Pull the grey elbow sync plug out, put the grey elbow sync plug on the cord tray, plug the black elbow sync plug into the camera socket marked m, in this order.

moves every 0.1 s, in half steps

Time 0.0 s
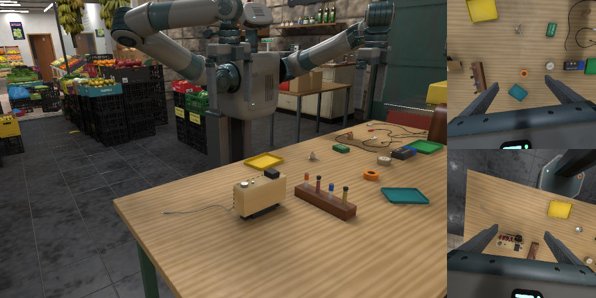C520 R501550478500600500576500565128e421491508 L612557493500600500576500565128e635503575

R499498503500500500460 L500498504
R500516496499504491460
R502546485498508478460
R503572475498512466460
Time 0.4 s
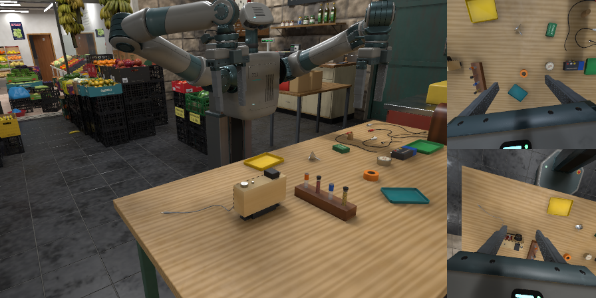C520 R501554476507600500577495563065e419495507 L613557494500600500576500565128e635503575

R505586469498514459460
R505582469498514459473
R508572474499512463500
R511562479497510469500e496726470 Le496504493
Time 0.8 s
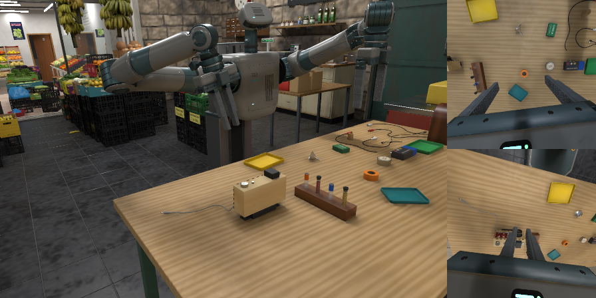C520 R501568471529596498579477558024e408528503 L612557493500600500576500565128e635503575

R511562479499510471500e518726480
R508570474499512468500e523722503
R503578470499514463500e525720527
R501582467498516459500
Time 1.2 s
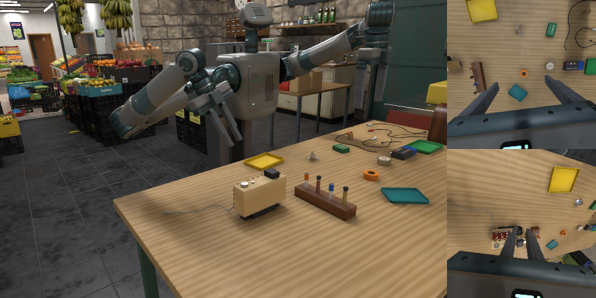C520 R503579466547588495576462553024e411566502 L613557493500600500576500565128e635504575

R501584467498518459500
R503586466498518459500
R508590463498516459500
R516596460498514459500
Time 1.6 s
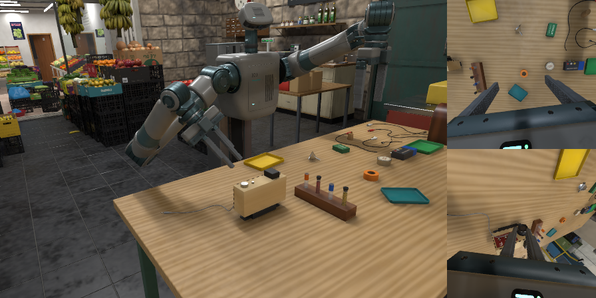C520 R504594460566574489569445546024e417597513 L612557493500600500576500565128e635504575

R522596459500514461500
R523584465501512467500
R519562474500508477500
R512536486
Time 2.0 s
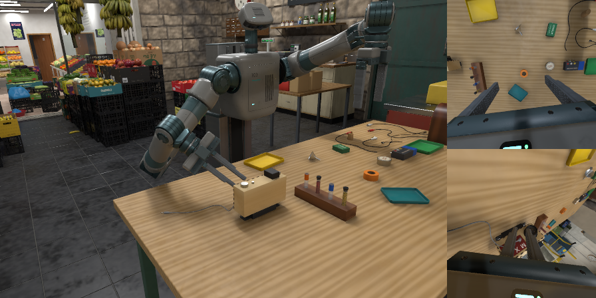C520 R507607454578561486560433542024e424615525 L612557493500600500576500565128e635504575

hold
L499498503
hold
hold
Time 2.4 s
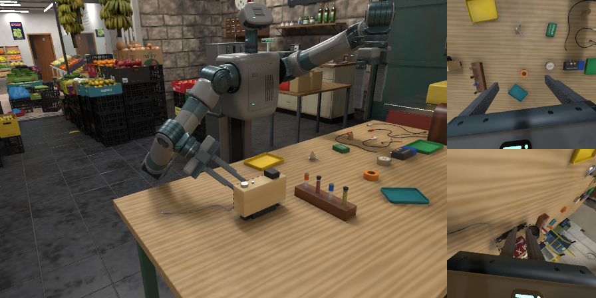C520 R507609453578560485560432542024e425617526 L612557493500600500576500565128e635504575

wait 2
R500496504
R500494504
hold
R500494504
hold
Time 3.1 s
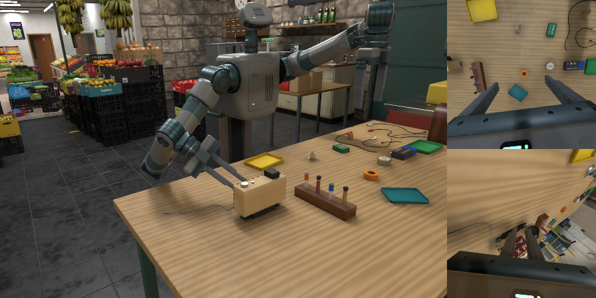C520 R507608453578560485560432542024e425617526 L612557493500600500576500565128e635504574

hold
hold
R509492495
R515488486
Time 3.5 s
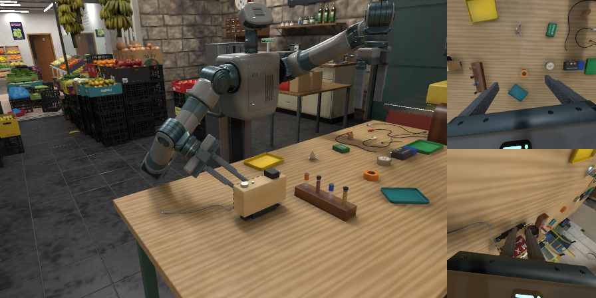C520 R508608453578560485560432542024e425617525 L612557493500600500576500565128e635504574

R520488479
R520492476
R518496480
R516496483
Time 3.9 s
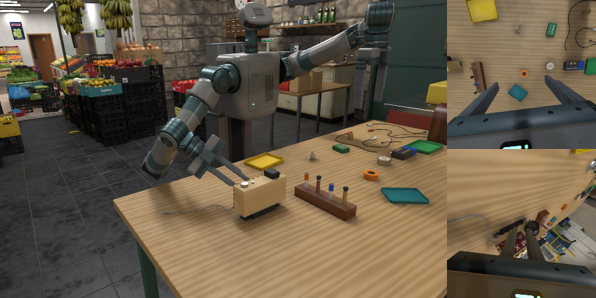C520 R511607449578560485560432542024e427615521 L612557493500600500576500565128e635504574

R510496489
hold
hold
hold
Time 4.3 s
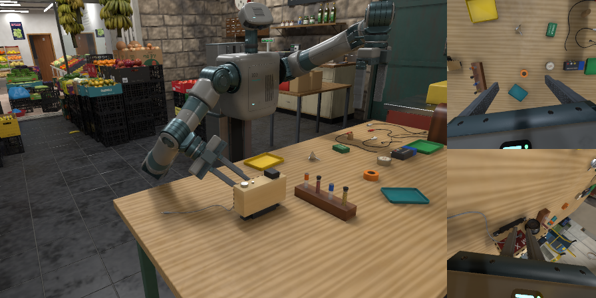C520 R512607448578560485560432542024e427614520 L612557493500600500576500565128e635504575

R499498503499500498476
hold
hold
R502496503500500500500
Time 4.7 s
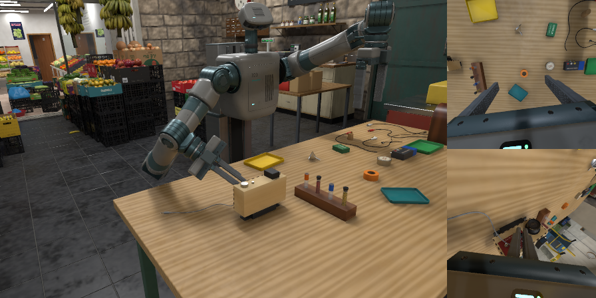C520 R512607447579560485560432542006e427615520 L612557493500600500576500565128e635504575

hold
hold
hold
R500496507
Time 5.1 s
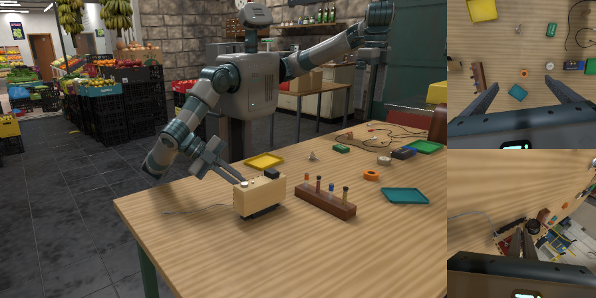C520 R512607447578560485560432542006e427615520 L612557493500600500576500565128e635504575

R497496511
R493496516
R489496521
R491498520
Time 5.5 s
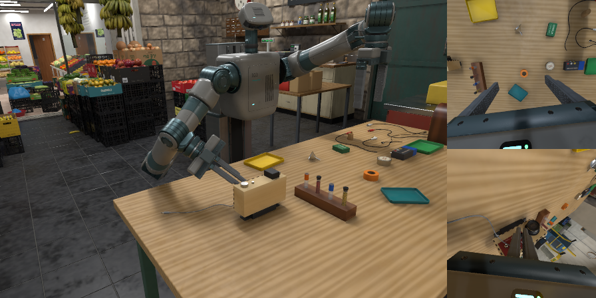C520 R511607449579560484560432542006e427615521 L612557493500600500576500565128e635504575

Re505506504
R499498505
hold
hold
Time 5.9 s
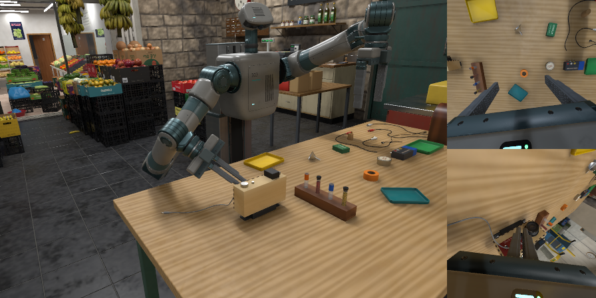C520 R510607450579560485560432542006e427616522 L612557493500600500576500565128e635504575

hold
R485490542503498505500
R475484578507496512500
R473486610512492523500
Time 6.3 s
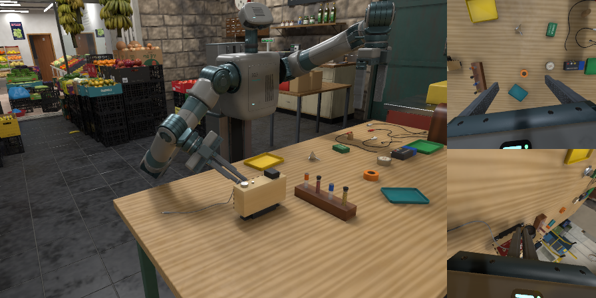C520 R508605457577563487562433541006e425615524 L612557493500600500576500565128e635504575

R479496623517488532500
R486504628520486537500
R492508629523486538500e442422481
R502508627523486538500e446412469
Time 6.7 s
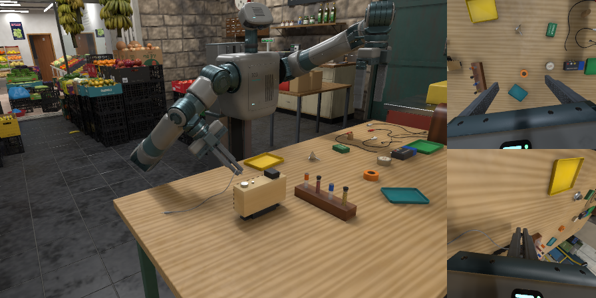C520 R506606477563578499572442539006e416608524 L612557493500600500576500565128e635504574

R513506625523484538500
R529504621524484537500e494416429
R541504613524484537500e515410409
R546502599524486532500e525410406
